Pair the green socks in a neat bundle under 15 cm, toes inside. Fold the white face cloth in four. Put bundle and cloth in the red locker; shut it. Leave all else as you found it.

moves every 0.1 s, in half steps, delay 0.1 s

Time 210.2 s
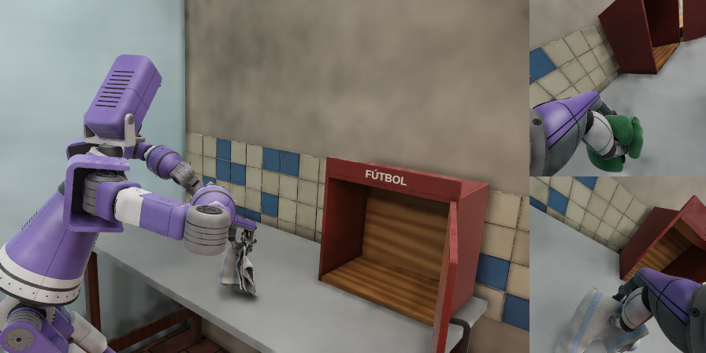C513 R487633569506600504585493552004t513532625i525551625m504552626r490543555e471583478 L460638641512598486405507471011t513476625i525451625m501449626r490457556e372575686

hold
hold
hold
hold
hold
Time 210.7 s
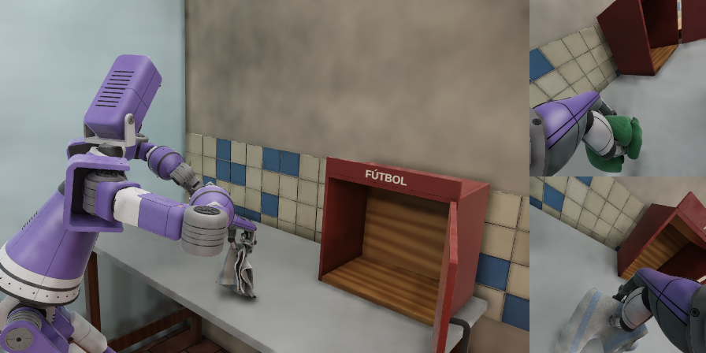C513 R487633568506600504586493550004t513532625i525551625m504552626r490543555e471583478 L461638639512598485405507470011t513476625i525451625m501449626r490457556e374575686

hold
hold
hold
hold
hold
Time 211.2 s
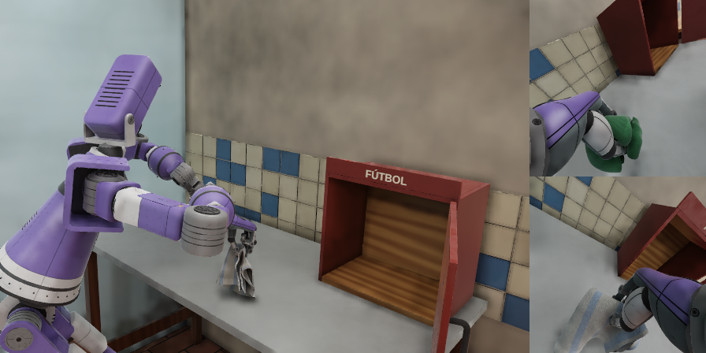C513 R487633568506600503586493550004t513532625i525551625m504552626r490543555e471583478 L461638640512598485405507470011t513476625i525451625m501449626r490457556e374575686

hold
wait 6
B501498502
B502494505
B503490508
B505487510
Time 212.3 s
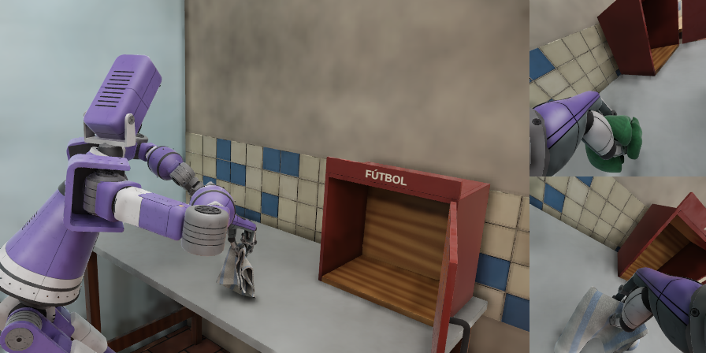C513 R488633568506600503586493551004t513532625i525551625m504552626r490543555e472583477 L461638640512598485405507470011t513476625i525451625m501449626r490457556e374575685

B506483513
B508480515
B509477518
B510474520
B511471522
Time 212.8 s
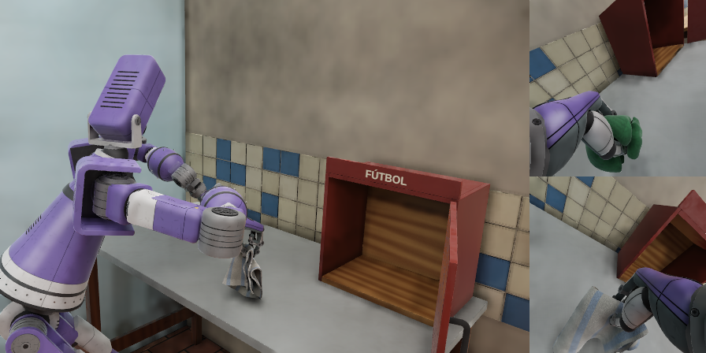C513 R494633566506600504583493555004t513532625i525551625m504552626r490543555e482583475 L463638637513598486406507465010t512476625i525451625m501449626r490457556e374575678

B512469524
B513466526
B514464528
B514463529
B515462530
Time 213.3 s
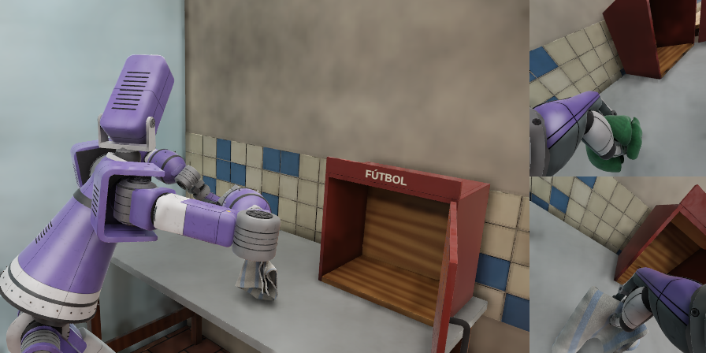C513 R506633564505600504577493563004t514532625i525551625m504552626r490543555e506583472 L469638631514598487410507456010t512476625i525452625m501449626r490457556e376575662

B516460531
B516461531
B516459532
B515460531
B515460531
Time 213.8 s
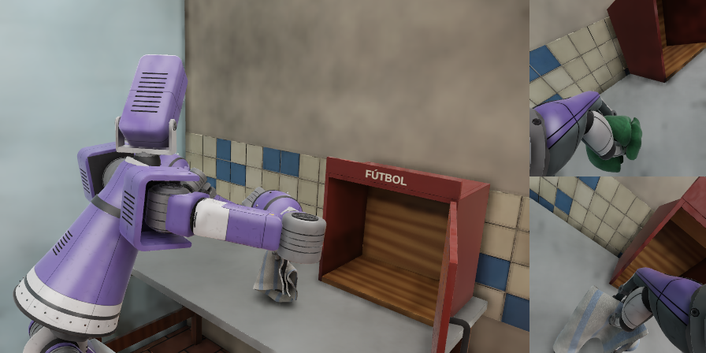C513 R518633564505600505570493571004t514532625i525551625m504552626r490543555e525583472 L475638626515598489415507447010t511476625i525452625m501449626r490457556e379575649

B515461530
B515462529
B515464528
B514466527
B512467526
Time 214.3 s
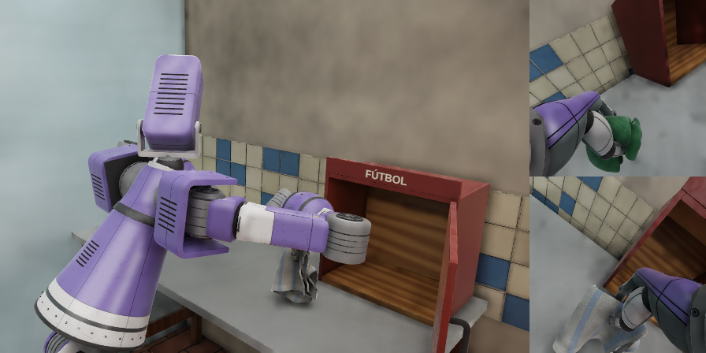C513 R533633564504600505562493578004t514532625i525551625m504552626r490543555e553583475 L482638621516598491422507438010t510476625i525452625m501449626r490457556e385575631

B511469524
B511472521
B510475519
B509477518
B507481515
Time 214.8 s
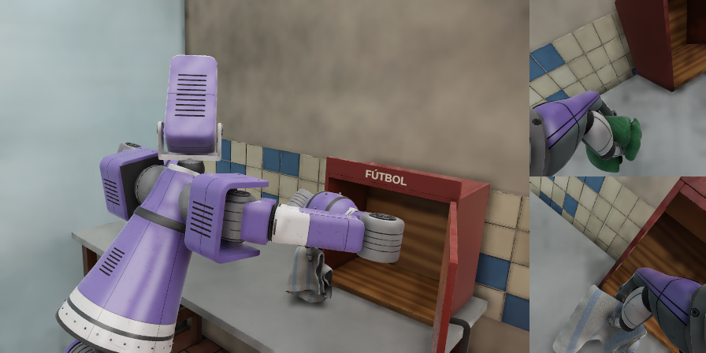C513 R543633566504600506555493583004t515532625i525551625m504552626r490543555e569583478 L488639619517598492427507432010t510476625i525452625m501449626r490457556e389575621

B505485512
B504488509
B503492507
B502495504
hold
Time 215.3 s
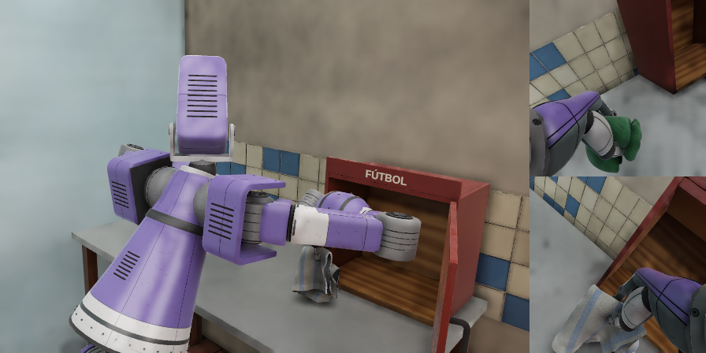C513 R547633567503600506552493585004t515532625i525551625m504551626r490543555e575583479 L490638617517598493430507429010t510475625i525452625m501449626r490457556e391575617

hold
hold
hold
hold
hold
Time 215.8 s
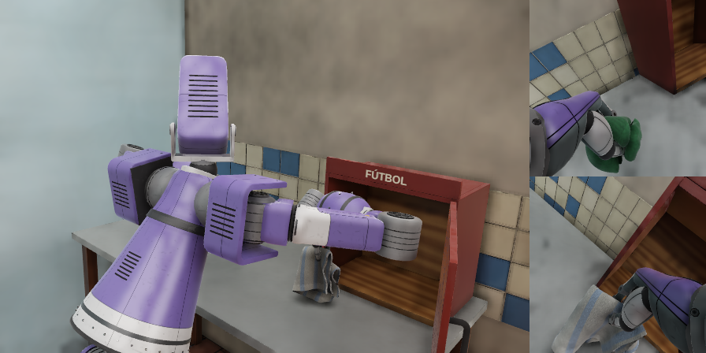C513 R547633567503600506552493585004t515532625i525551625m504551626r490543555e575583479 L490638617517598493430507429010t510475625i525452625m501449626r490457556e391575617

hold
hold
hold
hold
hold
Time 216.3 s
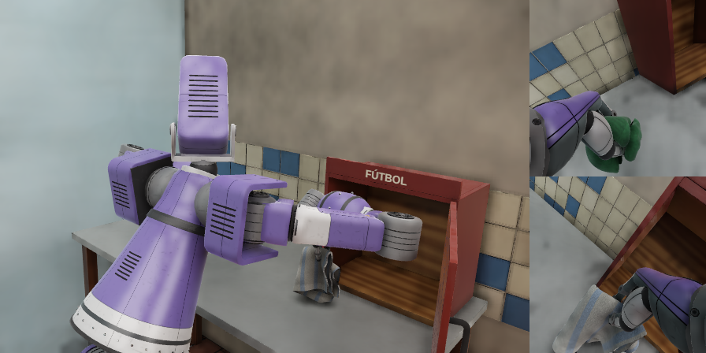C513 R547633567503600506552493585004t515532625i525551625m504551626r490543555e575583479 L490638617517598493430507429010t510475625i525452625m501449626r490457556e391575617

hold
hold
hold
hold
R516498492503502498500 L521500485503498498500
